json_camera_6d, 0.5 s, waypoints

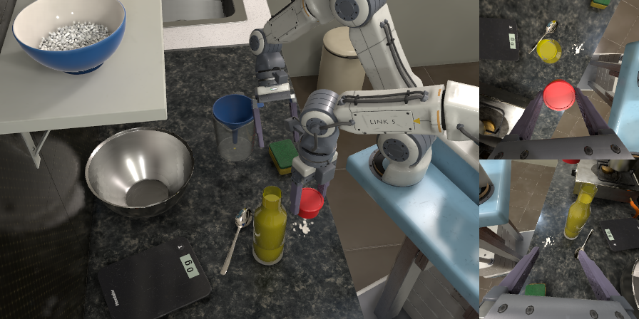R 98 -49 1277, 14 98 13, -98 16 -15, 80. L 142 85 1051, 0 67 74, 82 -42 38, 60. Camera 1143, 0 -67 -74
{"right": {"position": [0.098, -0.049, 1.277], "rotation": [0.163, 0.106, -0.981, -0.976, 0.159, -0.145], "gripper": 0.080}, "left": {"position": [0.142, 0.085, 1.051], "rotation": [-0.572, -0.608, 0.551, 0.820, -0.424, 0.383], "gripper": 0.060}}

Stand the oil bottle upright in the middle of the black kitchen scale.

{"right": {"position": [0.097, 0.012, 1.247], "rotation": [-0.079, -0.156, -0.985, -0.989, -0.114, 0.097], "gripper": 0.080}, "left": {"position": [0.095, 0.055, 1.082], "rotation": [-0.719, -0.512, 0.470, 0.695, -0.534, 0.481], "gripper": 0.051}}
